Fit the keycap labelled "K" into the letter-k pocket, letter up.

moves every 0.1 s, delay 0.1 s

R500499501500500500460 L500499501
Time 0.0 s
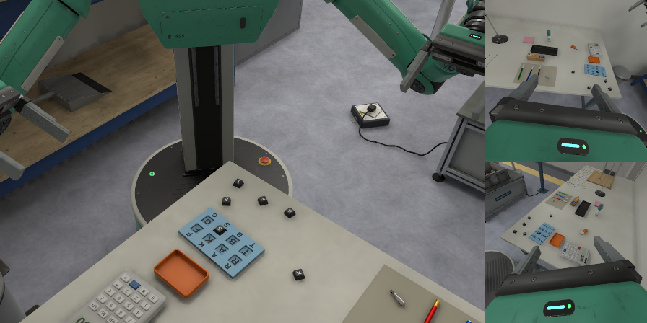C544 R434613368581552473487472405110e364651442 L581610400444551434426504567110e617653497

R508501501500501500460
R520504501501504501460
R533508501502507502460
R543511501502509503469e520507490
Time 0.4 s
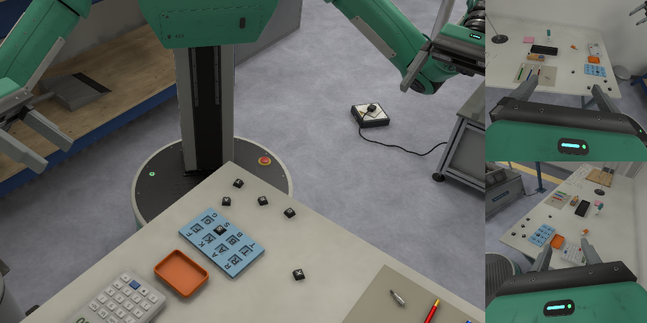C544 R439614368579553471483473405049e366652442 L581610400444551434426504567110e617653497

R549513501503510503500e526509488
R550513501503510502500e528508487
R550514501503511502500e530507487
R549515501504511503500e533507486
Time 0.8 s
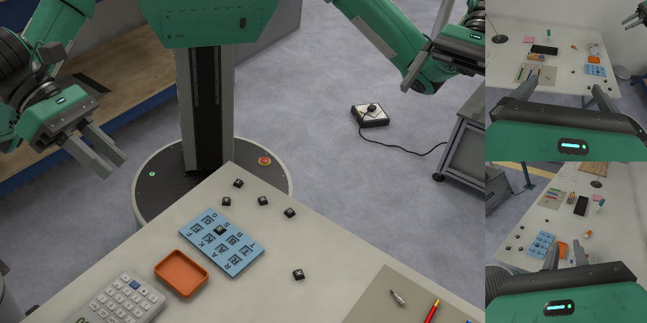C544 R460620368572558462471476407028e375655437 L581611400444551434426504567110e617653497

R549515501504511503500e536506486
R549516501504512502500e539506487
R549518501504513502500e541506489
R547518500505514502500e543505490
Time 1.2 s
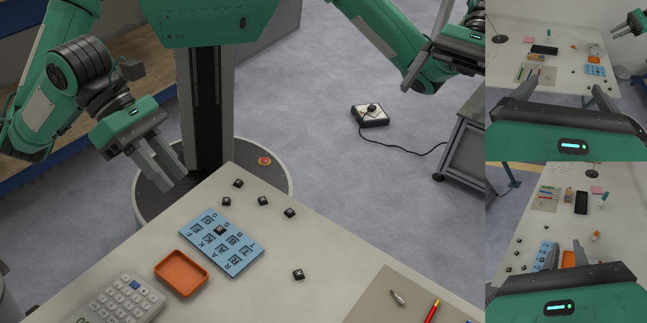C544 R481628369562563454456480412028e390657432 L581611400444551434426504567110e617653497

R546519499505514502500e546504491
R547521499506515502500e548504493
R545522499506516502500e545500494
R543523499506516502500e533490489
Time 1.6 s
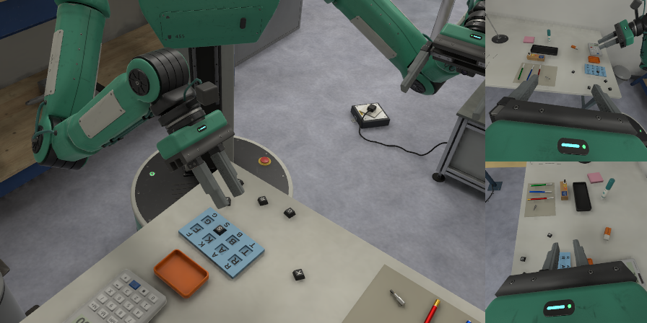C544 R501636368549569448439485422028e409659428 L581611400444551434426504567110e617653497

R540525499507517501500e522481483
R535525497507517500500e518475480
R531525497507517500500e519475482
R526525497507517500500e521478486
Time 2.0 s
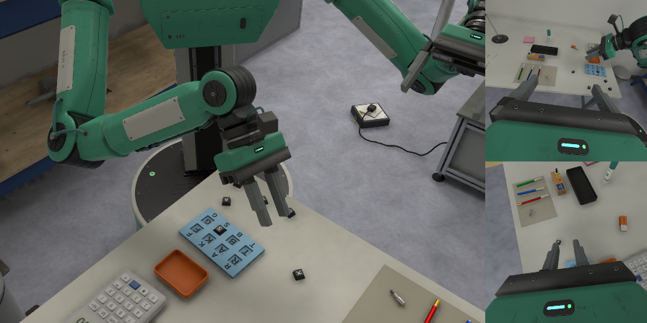C544 R518647367534576444422491439028e421653423 L581611400444551434426504567110e617653497

R521526496507518499500e521480489
R516526495507517498500e518482491
R512524496507516498500e516484492
R507520497506514498500e512487494
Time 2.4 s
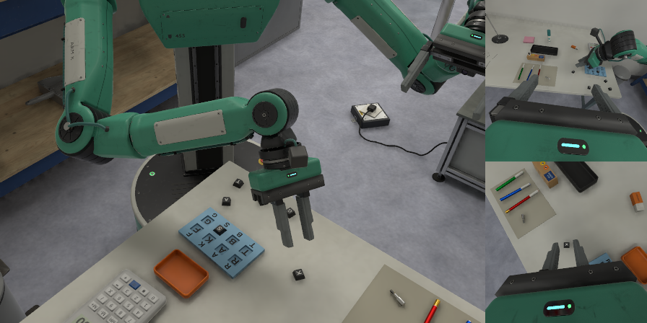C544 R527659365521581445408497460028e429644418 L581611400444551434426504567110e617653497

R504515497504510499500e508490495
R501512497502505499500e503494497
R500507498e501497498
R499502500
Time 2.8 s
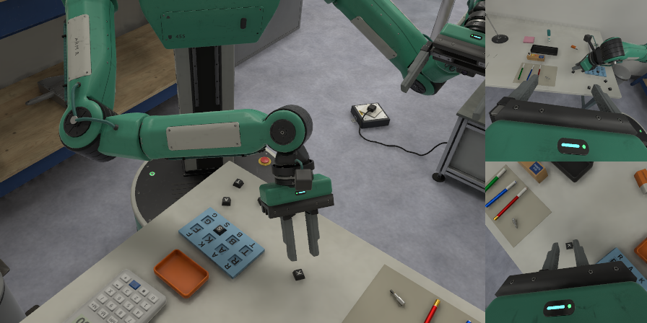C544 R529665364515583447404500472028e433640416 L581611400444551434426504567110e617653496

hold
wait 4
R498498501
hold
hold
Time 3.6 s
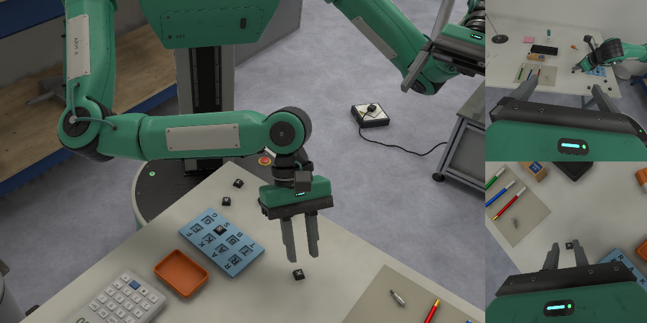C544 R529666364515583447404500472028e432640415 L581611400444551434426504567110e617653496

R499500501
R498505499e498495497
R497511497e495491495
R498515496e497496498
R499516497e500502501
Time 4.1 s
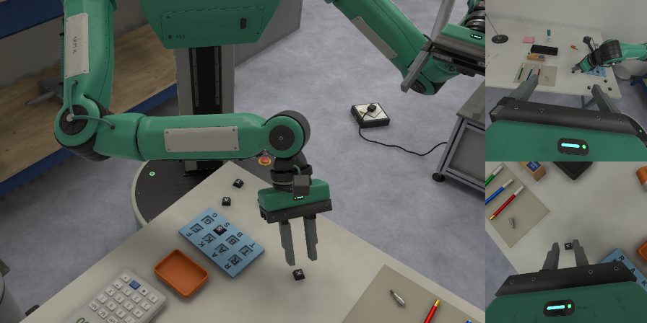C544 R528668363515583447404500472028e431638414 L581611401444551434426504567110e617653496

R499514499e500502501
R499509499e499497499
R499504500e499494497
R499502500e499494497
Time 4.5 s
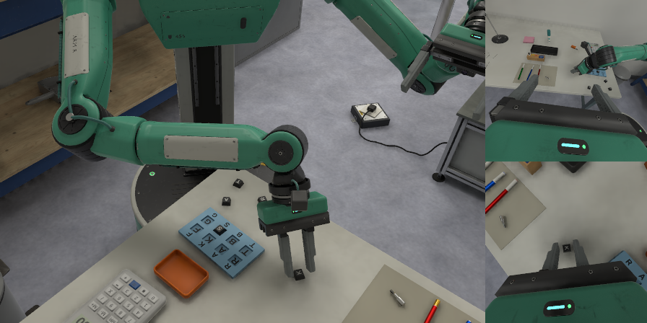C544 R528674362515583447404500472028e430638414 L581611400444551434426504567110e617653497

Re500496498
R499499501501500500500
hold
R499498501500500500497
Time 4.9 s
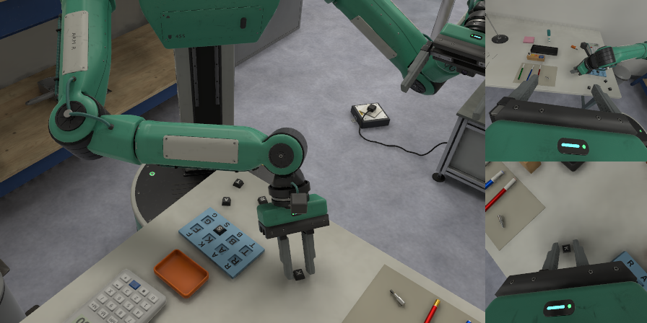C544 R528675362515584447404500472028e430636413 L581611400444551434426504567110e617653497

R499499500500500500496
hold
R499499501500500500497
hold
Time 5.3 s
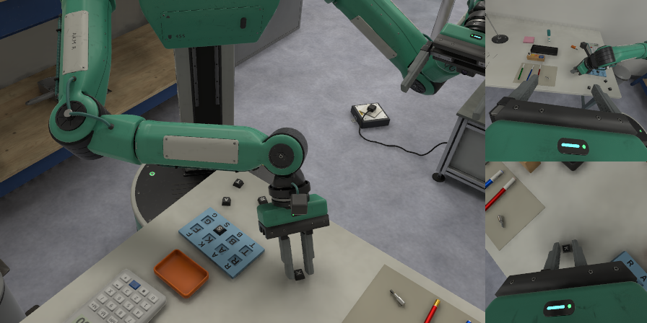C544 R528675361515584448404500472024e430636413 L581611400444551434426504567110e617653497

R499499501500500500497
hold
R499499500500500499497
hold
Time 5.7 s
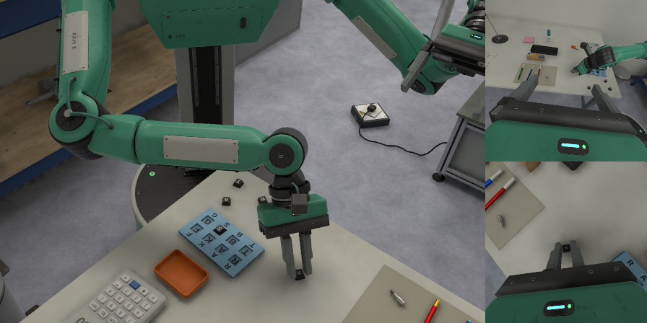C544 R528675362515584448404500472018e430636413 L581611400444551434426504567110e617653497

R499499501499500500497
hold
hold
hold
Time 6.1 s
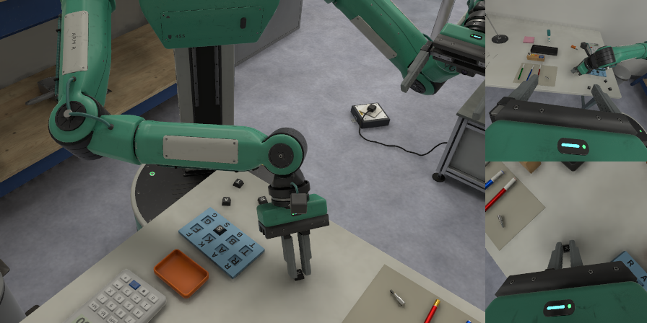C544 R528675362515584447404500472014e430636413 L581611400444551434426504567110e617653497

R499492501
R499485501
R499485500
R499490500
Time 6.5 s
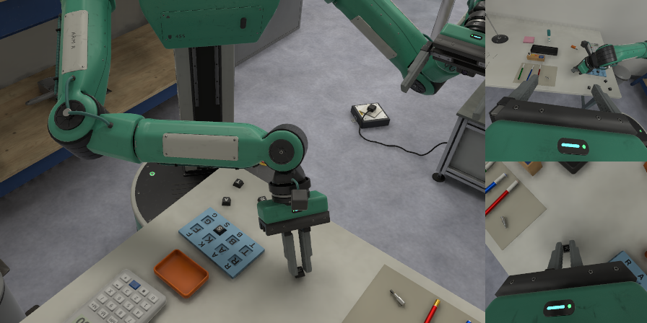C544 R528672362515584447404500472014e429635413 L581611400444551434426504567110e617653497

hold
hold
R499499501
hold
R497498502500499500500
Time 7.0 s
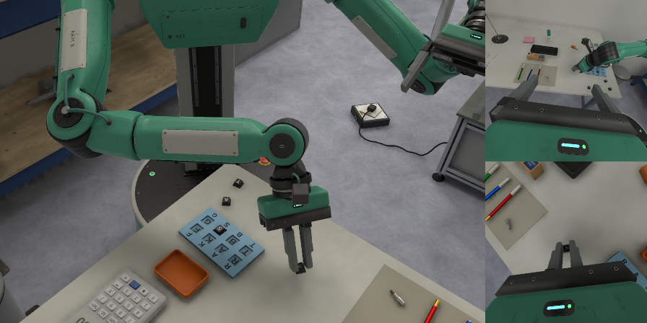C544 R528670362515584447404500472014e430634412 L581611400444551434426504567110e617653497

R489496505500496500500
R480493510500492500500
R470491515500489499500
R462491518500488499500
